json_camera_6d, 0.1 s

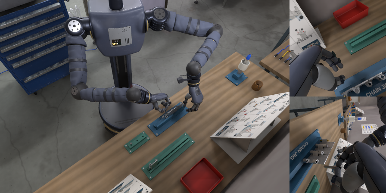R 120 70 1070, 56 75 33, 67 -66 35, 0, tips 18 37 106, 19 54 107, 7 44 68, -10 41 60, -21 40 55. L 232 58 1098, -30 59 75, -56 -74 36, 15, tips 15 -32 124, 23 -62 125, 6 -62 125, -10 -40 64, -21 -39 58. Camera 1051, 1 -57 -82
{"right": {"position": [0.120, 0.070, 1.070], "rotation": [-0.483, -0.026, 0.875, 0.670, -0.655, 0.350], "gripper": 0.000, "thumb": [0.018, 0.037, 0.106], "index": [0.019, 0.054, 0.107], "middle": [0.007, 0.044, 0.068], "ring": [-0.010, 0.041, 0.060], "little": [-0.021, 0.040, 0.055]}, "left": {"position": [0.232, 0.058, 1.098], "rotation": [-0.770, 0.313, -0.555, -0.563, -0.744, 0.361], "gripper": 0.015, "thumb": [0.015, -0.032, 0.124], "index": [0.023, -0.062, 0.125], "middle": [0.006, -0.062, 0.125], "ring": [-0.010, -0.040, 0.064], "little": [-0.021, -0.039, 0.058]}}

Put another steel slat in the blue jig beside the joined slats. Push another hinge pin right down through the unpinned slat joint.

{"right": {"position": [0.151, 0.050, 1.086], "rotation": [-0.481, -0.024, 0.876, 0.669, -0.656, 0.349], "gripper": 0.000, "thumb": [0.018, 0.038, 0.105], "index": [0.020, 0.052, 0.106], "middle": [0.007, 0.044, 0.068], "ring": [-0.010, 0.041, 0.060], "little": [-0.021, 0.040, 0.055]}, "left": {"position": [0.273, 0.054, 1.103], "rotation": [-0.715, 0.234, -0.659, -0.537, -0.787, 0.304], "gripper": 0.015, "thumb": [0.015, -0.032, 0.124], "index": [0.023, -0.061, 0.125], "middle": [0.006, -0.062, 0.125], "ring": [-0.010, -0.040, 0.066], "little": [-0.021, -0.039, 0.060]}}
